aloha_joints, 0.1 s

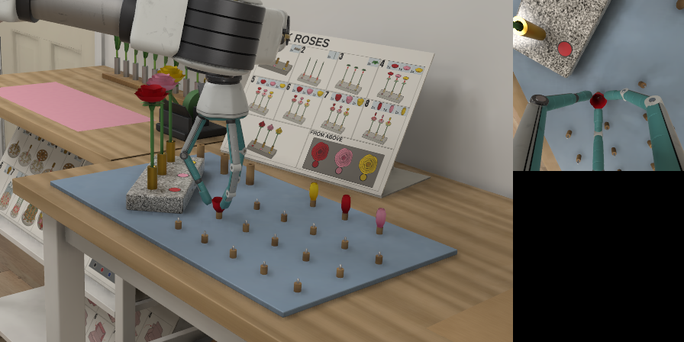R joints 80 51 -87 95 -99 84 -91, 527 -217 45, 0 0 -100, 71 -71 0, 24, tips 0 -19 200, 15 9 199, -16 9 199. Torso joints 350. Base. Camera -320 -1257 515, 64 71 -30, 76 -65 5
[1.391, 0.889, -1.522, 1.650, -1.726, 1.466, -1.592, 0.14, 0.000, -0.019, 0.200, 0.015, 0.009, 0.199, -0.016, 0.009, 0.199, 0.350, 0.000, 0.000, 0.000]

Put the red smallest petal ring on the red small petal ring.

[1.397, 0.892, -1.519, 1.657, -1.722, 1.474, -1.588, 0.12, 0.000, -0.019, 0.199, 0.014, 0.008, 0.199, -0.015, 0.009, 0.199, 0.350, 0.000, 0.000, 0.000]
